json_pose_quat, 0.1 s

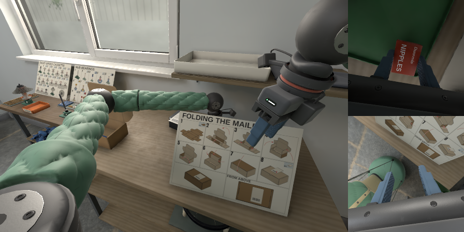R 462 52 1114, 9 18 -98, 90 -44 0, 48. L 776 238 807, 8 -19 -98, -92 -38 0, 44. Base. Camera 137 54 1327, 69 50 -52, 58 -81 -1
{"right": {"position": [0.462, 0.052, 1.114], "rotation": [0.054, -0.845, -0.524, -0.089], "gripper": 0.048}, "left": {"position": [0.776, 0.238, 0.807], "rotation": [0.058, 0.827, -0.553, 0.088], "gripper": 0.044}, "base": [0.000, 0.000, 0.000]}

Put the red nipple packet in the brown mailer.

{"right": {"position": [0.460, 0.053, 1.115], "rotation": [0.053, -0.845, -0.524, -0.089]}, "left": {"position": [0.748, 0.280, 0.818], "rotation": [0.054, 0.852, -0.512, 0.090], "gripper": 0.033}}
